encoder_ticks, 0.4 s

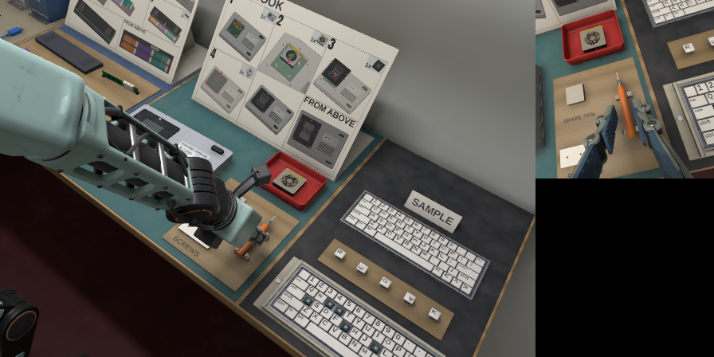R joints 84 46 40 119 -16 5 -43, 443 -322 60, 53 0 -85, 0 -100 0, 26. Torso joints 371. Base. Camera 21 -596 739, 59 35 -73, 59 -80 9
3005,2577,2506,3400,1870,2100,1562,26,371,0,0,2048

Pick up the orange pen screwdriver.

2994,2584,2495,3398,1869,2090,1564,26,371,0,0,2048
